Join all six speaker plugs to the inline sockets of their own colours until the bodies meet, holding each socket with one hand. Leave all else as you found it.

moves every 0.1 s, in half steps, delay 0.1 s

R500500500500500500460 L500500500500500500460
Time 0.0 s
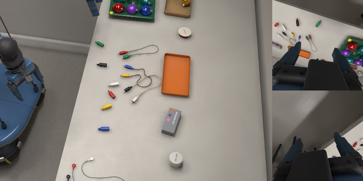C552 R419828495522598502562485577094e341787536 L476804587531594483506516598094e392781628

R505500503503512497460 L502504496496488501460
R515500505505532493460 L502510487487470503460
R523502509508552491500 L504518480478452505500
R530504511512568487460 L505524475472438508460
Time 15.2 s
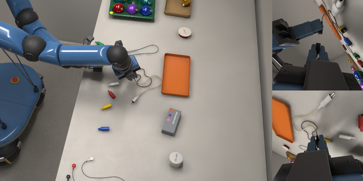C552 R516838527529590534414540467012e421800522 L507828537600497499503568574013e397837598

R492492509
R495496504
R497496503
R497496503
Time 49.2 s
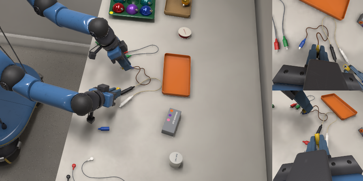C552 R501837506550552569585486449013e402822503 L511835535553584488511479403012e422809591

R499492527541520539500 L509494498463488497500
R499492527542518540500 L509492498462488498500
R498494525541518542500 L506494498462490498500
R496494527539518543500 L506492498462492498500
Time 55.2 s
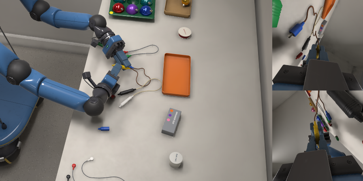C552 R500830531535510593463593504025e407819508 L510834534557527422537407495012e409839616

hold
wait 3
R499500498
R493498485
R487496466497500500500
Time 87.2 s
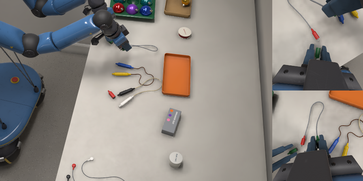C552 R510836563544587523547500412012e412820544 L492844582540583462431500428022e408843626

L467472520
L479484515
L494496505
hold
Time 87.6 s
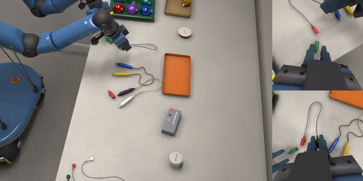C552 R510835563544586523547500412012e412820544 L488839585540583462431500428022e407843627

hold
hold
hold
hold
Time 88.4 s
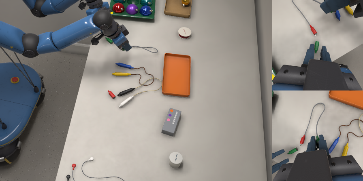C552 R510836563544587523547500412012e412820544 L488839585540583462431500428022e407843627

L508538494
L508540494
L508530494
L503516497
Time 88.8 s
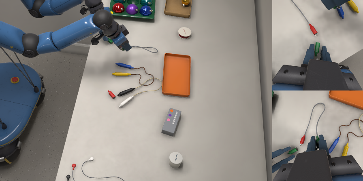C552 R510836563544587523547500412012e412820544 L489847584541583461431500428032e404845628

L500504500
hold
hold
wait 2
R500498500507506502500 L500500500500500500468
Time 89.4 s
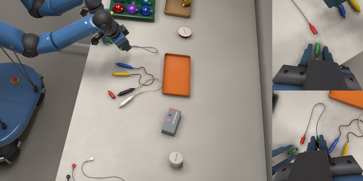C552 R510836563544587523547500412012e412820544 L490848584541583461431500428032e404846628

R502498499512514505500
R505498496516520507500
R506498498521522506500
R506498498522524507500
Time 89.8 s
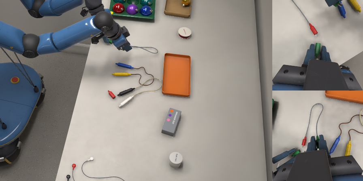C552 R510835563544586527536511407012e413819543 L490848584541583461431500428014e404846628

R505498496523524509500 L499496498
R506496495523524509500 L499480498500498500500
R505498496522524510500 L502464499497496503500
R505498496522524510500 L506462492482484507500
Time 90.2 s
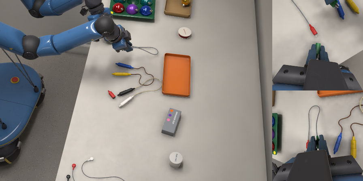C552 R512835562544583534517530406012e413819540 L490845583541583461431500427013e405845627

R505498496522524510500 L510466484466472513500
R506498498523524512500 L513478478459468517500
R506498498522522513500 L513490478459466519500
R505498496518518511500 L513494478458466522500
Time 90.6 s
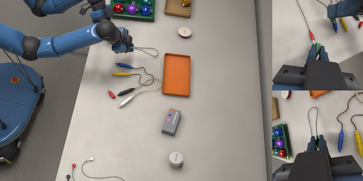C552 R513835561543581540496546411012e414818538 L492839580541576450449474418013e408843628

R503498497514514507500 L513494478457468524500
R502498499508508503500 L513494478457470524500
L513494478455470525500
L514494480457472526500
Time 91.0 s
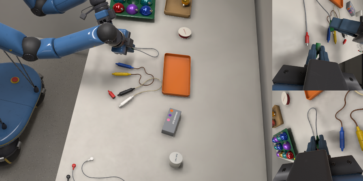C552 R514835561543579543486553417012e414817537 L495838575542565437478440423013e407844629

L513494481458474528500
L510494484465480524500
L507496486473486518500
L503496492485492510500
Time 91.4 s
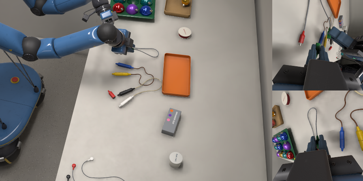C552 R514835561543579543486553416012e414817537 L498837571542554427504419442013e406845631

hold
hold
L498500501500500500500
hold
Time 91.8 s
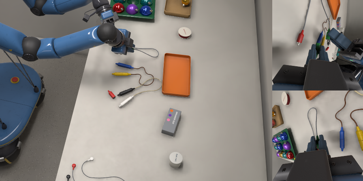C552 R514835561543579543486553416012e414817537 L498836570543552426508416446013e406845631

hold
hold
R497510518
R496518535
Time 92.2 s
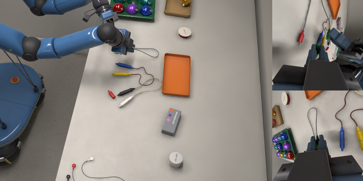C552 R514835561543579543486553416012e414817537 L498836570543552426508416446013e406845631

R493518538499500498500
R491514529
R492508515
R491500505
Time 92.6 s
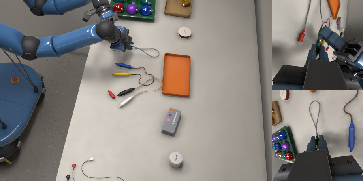C552 R512839569543579543486553416012e412820540 L498836570543552426508416446013e406845631

R493498501
R494498500
R493498501
R493498501
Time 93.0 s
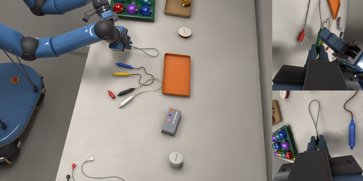C552 R511838569543579543486553416012e411821541 L498836570542552426508416446013e406845631

R491498502
R490498501
L503500500
hold
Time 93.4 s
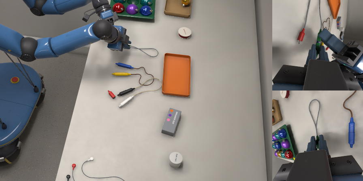C552 R510838569544579542486553416012e410823541 L498836570542552426508416446013e406845631

hold
R491500502
R486498502
R481498503
R481498503
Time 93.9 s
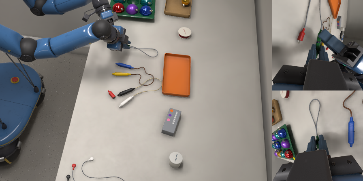C552 R509838569545579542486553416012e409824541 L497836570541552425508416446013e406845631

R483498504
R484498503
R483498504
hold
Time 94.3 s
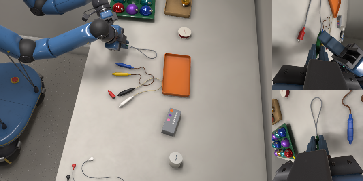C552 R507838569545579542486553416012e408825541 L497836570541552425508416446013e406845631

R493500504
R503500503
R507502502
R508502501
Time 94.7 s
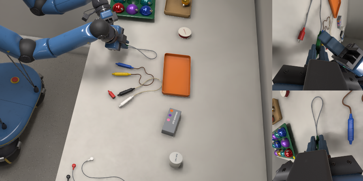C552 R508838569544579542486553416012e409824541 L497836570541552425508416446013e406845631

R507500499
hold
hold
L497498500500500500513
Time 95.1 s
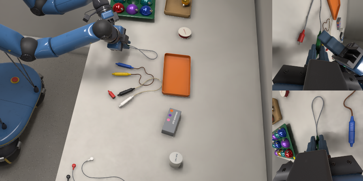C552 R509838569543579543486553416012e410823541 L498837570543552426508416446013e406845631

hold
hold
hold
hold
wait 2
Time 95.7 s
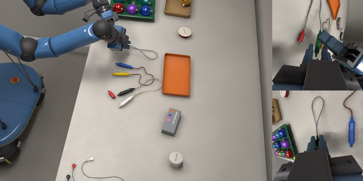C552 R509838569543579543486553416012e410823541 L498836570543552426508416446026e406845631

hold
L498498501
L493492511
L487486522
L486482533509500498500
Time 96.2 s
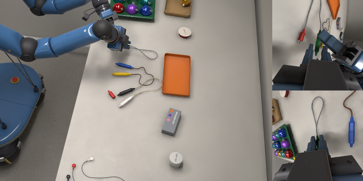C552 R509838569543579543486553416012e410823541 L497835572543552426508416446026e405846632

R498498501499498498500 L488484539519502494500
R499500498490492495500 L499494533528502492500
R500504494482482491500 L510504521535502491500
R502504493476474487500 L514510514538502492500
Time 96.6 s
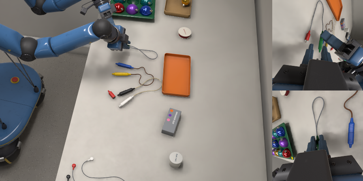C552 R509839569543580541492549413012e410823541 L496833579545561435504426433026e406845632

R502504490470468483500 L514512514538504492500
R501504492467464483500 L516512515536504493500
R501504492466464484500 L514512514536504493500
R501506492466464484500 L514512514539504493500
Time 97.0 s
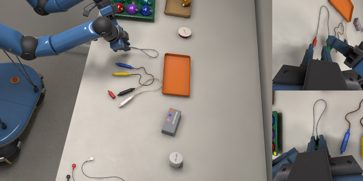C552 R510840567544584533520527406012e410822542 L500836582547575453498448415026e411842628

R501510492467464486500 L514510514537504494500
R500524494472472489500 L513508512531504497500
R500534494481480493500 L511506509524504498500
R500530497490488495500 L505502506514502498500
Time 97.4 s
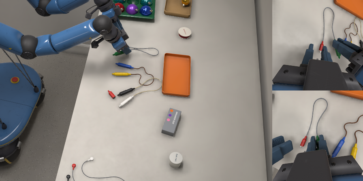C552 R510845565545586524545501411012e409823544 L503839585549583473493473404026e414838623

R500522500
hold
hold
hold
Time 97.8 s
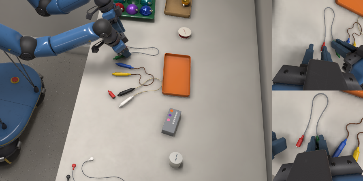C552 R510848565545586524547500412012e408825544 L503839586549583475492476403026e414838623

R499500498
hold
hold
hold
R500500500500500500512 L500500500500500500505
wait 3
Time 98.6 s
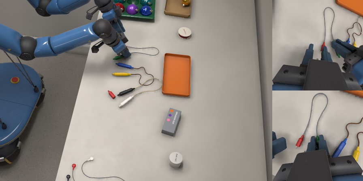C552 R510848565545586524547500412016e408825544 L503839586549583475492476403026e414838623

hold
hold
R498498501
hold
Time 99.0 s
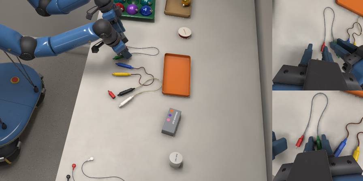C552 R510848565545586524547500412024e408825544 L503839586549583475492476403031e414838623

R496488498
R491470492498502501500
R485458476500514506500
R478460453501532510500
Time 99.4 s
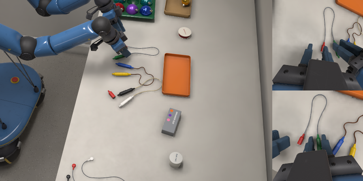C552 R508844563545586523545500411024e409824544 L503839586549583475492476403031e414838623

R477472436500546513500 L498498491507502499500
R480488430499552514500 L499494474521506497500
R482496429498556513500 L503490463529508497500
R482496426497556508500 L502488459530510498500
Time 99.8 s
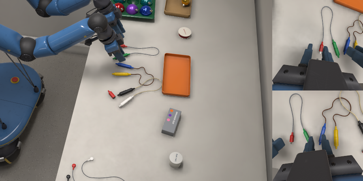C552 R504839549542591507511502401024e409824542 L503838582550585482489486402031e415836620

R480496427497556505500 L500490469526508499500
R480496427495556504500
R480494430494556500500
R480494430493556495500
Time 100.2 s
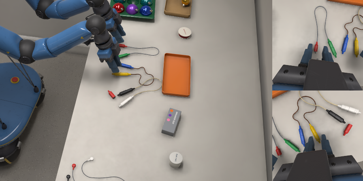C552 R499838533537592487468500405024e409824539 L503836577550586492485500401031e417832612

R482496429493556495500
R482494429494556492500
R482494436494550490500
R484496448494540490500
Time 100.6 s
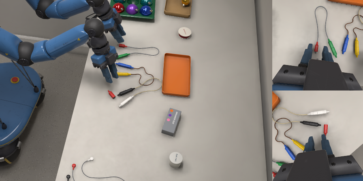C552 R495837517532589468431499428024e408826537 L503837577550586492485500401031e417832613

R490496464494526492500
hold
hold
R498498501500500500500
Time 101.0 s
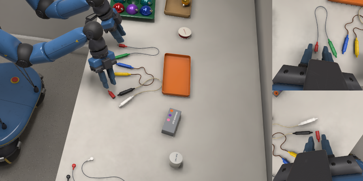C552 R493836511530586460420500440024e407827536 L503836577550586492485500401031e417832613

hold
R500500500
R502510499500500500508 L502508499
R505524496 L507524499
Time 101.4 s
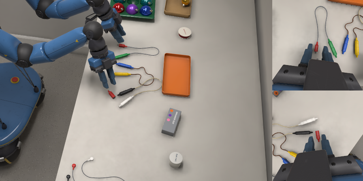C552 R493837511530586460420500440024e407827536 L503837577550586492485500401031e417832613

R508536494 L512536498500498500500
R508542491 L513542500
R506540492 L510538499
R505528493 L507528499
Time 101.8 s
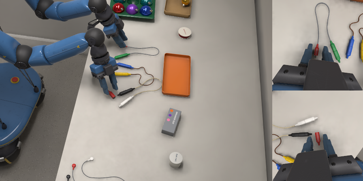C552 R495845509530587460420500440032e405828535 L506845577550587493486500401031e416833613

R502516496500500500500 L504516499
hold
R500500500
hold
hold
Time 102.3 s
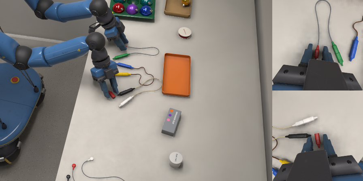C552 R496848509530587460420500440032e405829535 L507848576550586493486500401031e415834614

R500498500500500500468 L500500500500500500469
hold
hold
hold
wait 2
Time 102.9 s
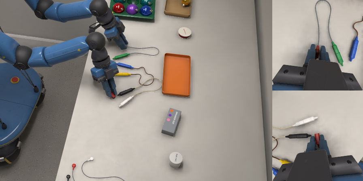C552 R496848509530587460420500440013e405829535 L507848576550586493486500401013e415834614

hold
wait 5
R500490500 L500492500
R500474500 L500482500
R500464506502488506500 L497468500
